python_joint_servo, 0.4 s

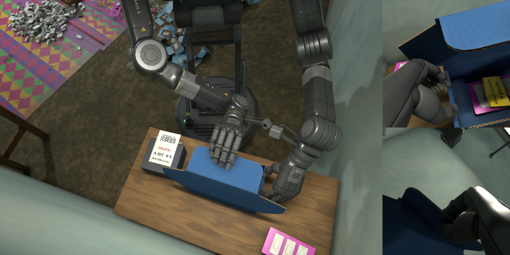R joints 60 -9 -112 55 -46 -102 108, 574 58 217, 95 -30 -11, 14 10 98, 0, tips 15 40 124, 21 54 126, 4 53 124, -12 50 122, -26 49 109. L joints 39 18 -19 69 48 -66 6, 596 167 98, -11 -41 -91, -98 18 3, 33, tips 15 -23 124, 21 -71 125, 4 -71 125, -12 -71 122, -28 -73 109. Torso joints 379. Base. Camera 763 60 865, -41 -13 -90, -4 99 -13
right.servo_j([1.041, -0.152, -1.950, 0.966, -0.812, -1.777, 1.881])
right.gripper.move(0.000)
right.move_thumb(0.015, 0.040, 0.124)
right.move_index(0.021, 0.054, 0.126)
right.move_middle(0.004, 0.053, 0.124)
right.move_ring(-0.012, 0.050, 0.122)
right.move_little(-0.026, 0.049, 0.109)
left.servo_j([0.673, 0.321, -0.323, 1.200, 0.840, -1.151, 0.105])
left.gripper.move(0.033)
left.move_thumb(0.015, -0.023, 0.124)
left.move_index(0.021, -0.071, 0.125)
left.move_middle(0.004, -0.071, 0.125)
left.move_ring(-0.012, -0.071, 0.122)
left.move_little(-0.028, -0.073, 0.109)
torso.move(0.379)
base.move(0.000, 0.000, 0.000)

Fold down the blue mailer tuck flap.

right.servo_j([0.972, -0.184, -1.932, 0.839, -0.907, -1.756, 1.933])
right.move_thumb(0.016, 0.052, 0.119)
right.move_index(0.020, 0.043, 0.123)
right.move_middle(0.004, 0.051, 0.123)
right.move_ring(-0.012, 0.047, 0.121)
right.move_little(-0.028, 0.049, 0.109)
left.servo_j([0.669, 0.319, -0.324, 1.195, 0.838, -1.143, 0.100])
left.gripper.move(0.032)
left.move_thumb(0.013, -0.024, 0.124)
